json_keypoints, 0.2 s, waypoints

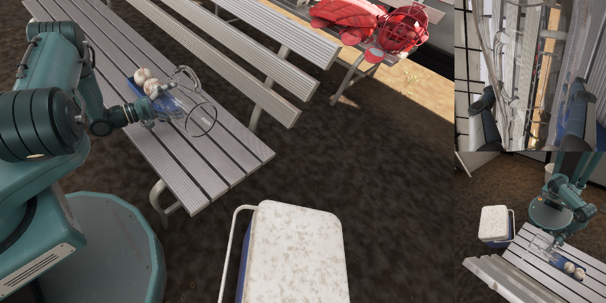R 517 183 471, 97 -25 5, 0 -19 -98, 96, tips 0 -51 124, 10 61 123, -10 58 123. Camera 247 -320 982, 43 40 -81, 76 -64 8
{"arm": {"points": [400.6, 213.0, 465.7, 516.8, 193.8, 528.5, 516.5, 171.8, 414.1], "thumb": [0.0, -51.3, 123.6], "index": [9.7, 60.8, 123.0], "middle": [-9.7, 58.5, 123.3]}}

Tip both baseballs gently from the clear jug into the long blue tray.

{"arm": {"points": [400.5, 212.9, 466.6, 516.5, 192.8, 522.5, 516.5, 172.6, 423.1], "thumb": [0.0, -21.8, 122.8], "index": [9.7, 27.2, 127.8], "middle": [-9.7, 29.1, 127.2]}}
